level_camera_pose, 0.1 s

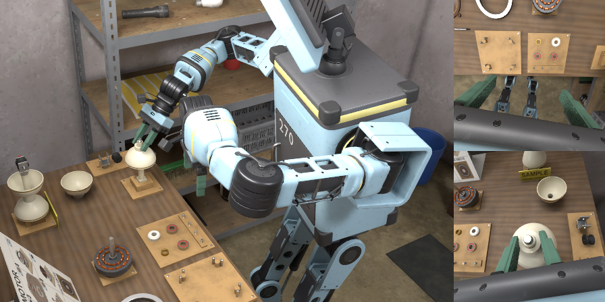R -216 1020 1401, -48 77 -42, -66 -1 75, 34. L -33 901 1102, 0 100 0, -32 0 95, 110. Base. Camera 1199, 4 59 81, 100 -6 0
R446755600452577458434499575034 L492725525500600500468500595110 B500500500

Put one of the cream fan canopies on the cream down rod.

R446763600451577458434499575025
